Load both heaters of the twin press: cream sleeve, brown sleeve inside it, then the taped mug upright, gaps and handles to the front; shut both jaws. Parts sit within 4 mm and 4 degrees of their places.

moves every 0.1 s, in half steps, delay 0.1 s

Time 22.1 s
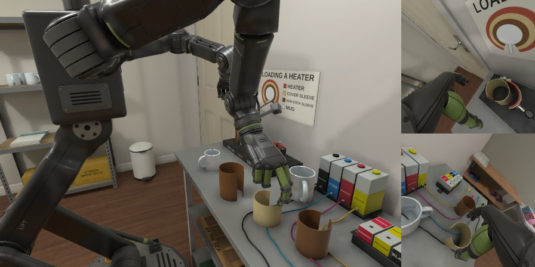C519 R535577364500600500539500408082t515498624i524596626m506596625r490540566l479539559e517470342 L528549476500600501492501400093t515507624i524399625m506399625r490460566l479461559e476482504

Rt500505500i500496500m500495500
Rt500505500i500496500m500495500
Rt500505500i500496500m500495500
Rt500505500i500496500m500495500
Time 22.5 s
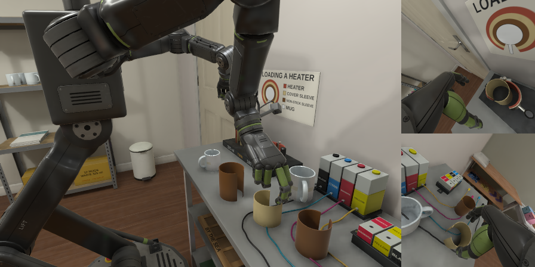C519 R535577364500600500539500408069t515505624i524590626m506589625r490540566l479539559e517470342 L528549476500600501492501400093t515507624i524399625m506399625r490460566l479461559e476482504

Rt500504500i500496500m500495500
Rt500504500i500496500m500495500
Rt500504500i500496500m500495500
Rt500504500i500496500m500495500
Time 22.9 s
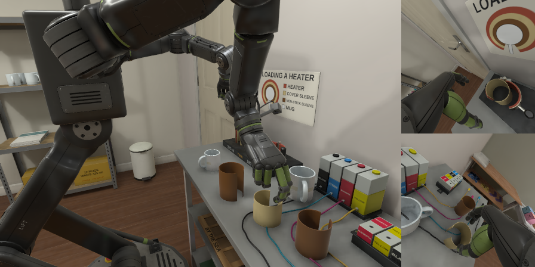C519 R535577364500600500539500408060t515509624i524586626m506583625r490540566l479539559e517470342 L528549476500600501492501400093t515507624i524399625m506399625r490460566l479461559e476482504

Rt500504500i500496500m500495500
Rt500504500i500495500m500495500
Rt500504500i500495500m500495500
Rt500504500i500495500m500495500
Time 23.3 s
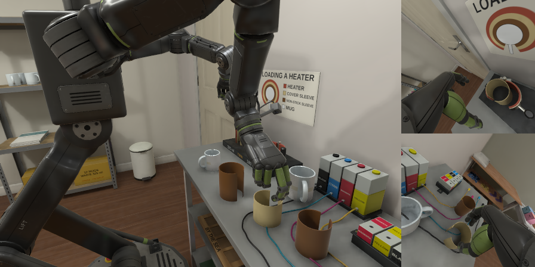C519 R535577364500600500539500408048t515515624i523580626m506576625r490540566l479539559e517470342 L528549476500600501492501400093t515507624i524399625m506399625r490460566l479461559e476482504

Rt500504500i500495500m500495500
Rt500504500i500495500m500495500
Rt500504500i500494500m501495500
Rt500504500i500494500m501495500
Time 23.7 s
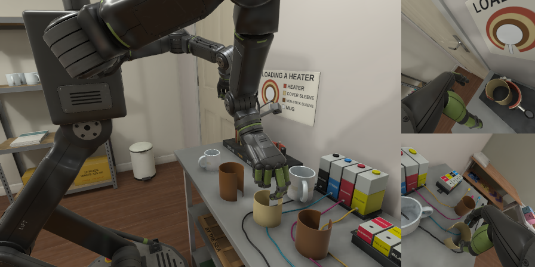C519 R535577364500600500539500408037t515519624i523573626m506570625r490540566l479539559e517470342 L528549476500600501492501400093t515507624i524399625m506399625r490460566l479461559e476482504

Rt500504500i500494500m500495500
Rt500504500i500494500m500495500
Rt500504500i500494500m500495500
Rt500505500i500494500m500495500
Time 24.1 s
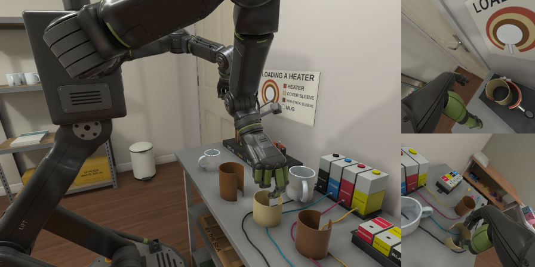C519 R535577364500600500539500408026t515524624i524566626m506564625r490540566l479539559e517470342 L528549476500600501492501400093t515507624i524399625m506399625r490460566l479461559e476482504

Rt500505500i500494500m500495500
Rt500505500i500494500m500495500
Rt500505500i500494500m500494500
Rt500505500i500494500m500494500
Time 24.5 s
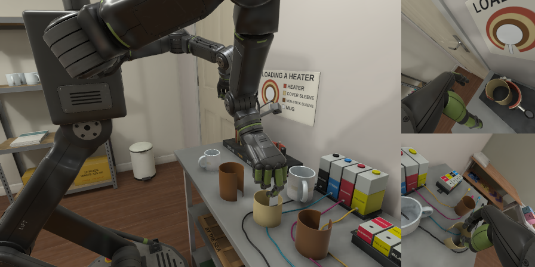C519 R535577364500600500539500408014t516530624i524559626m506558626r490540566l479539559e517470342 L528549476500600501492501400093t515507624i524399625m506399625r490460566l479461559e476482504

Rt499505500i500494500m500494500
Rt499505500i500494500
Rt500505500
Rt500505500
